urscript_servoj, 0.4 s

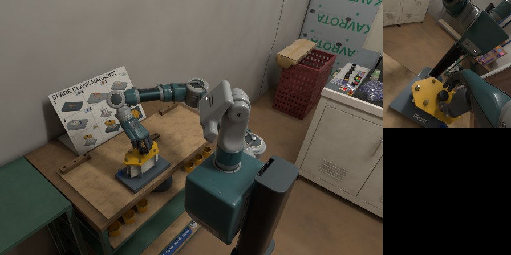R joints 100 22 -94 82 132 -110 -115, 455 -33 157, -1 -1 -100, -100 -1 1, 34, tips 15 22 125, 24 71 125, 6 71 126, -10 42 57, -22 41 52. Torso joints 639. Base. Camera -206 537 936, 47 -64 -61, -78 -62 5
servoj([1.7379, 0.3925, -1.6334, 1.4289, 2.3038, -1.9248, -2.0005])
rq_move(163)
set_thumb([0.015, 0.022, 0.125])
set_index([0.024, 0.071, 0.125])
set_middle([0.006, 0.071, 0.126])
set_ring([-0.010, 0.042, 0.057])
set_little([-0.022, 0.041, 0.052])
set_torso([0.639])
set_base([0.000, 0.000, 0.0000])

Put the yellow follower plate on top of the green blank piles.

servoj([1.8346, 0.4521, -1.5924, 1.4357, 2.3979, -1.9906, -1.9131])
rq_move(154)
set_thumb([0.015, 0.021, 0.125])
set_index([0.023, 0.073, 0.125])
set_middle([0.006, 0.072, 0.126])
set_ring([-0.010, 0.041, 0.065])
set_little([-0.021, 0.040, 0.059])
set_torso([0.641])
